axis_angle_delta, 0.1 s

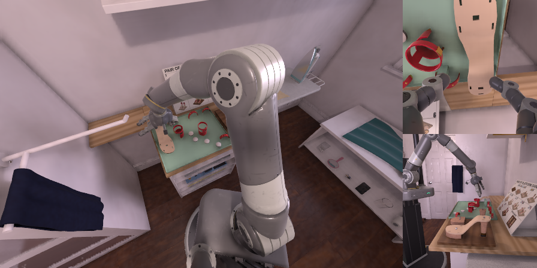R 478 460 119, 27 20 -94, -45 89 6, 65, tips 0 -45 176, 30 124 157, 0 43 178, -30 125 157. Camera 11 168 757, 56 9 -82, 15 -99 0

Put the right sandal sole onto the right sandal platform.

position: -1.1 2.0 -0.7; rotation: -0.18 -0.21 0.96 6.9; thumb: 0.0 0.0 0.0; index: 0.0 0.0 0.1; middle: 0.0 0.0 0.0; ring: 0.0 0.0 0.0
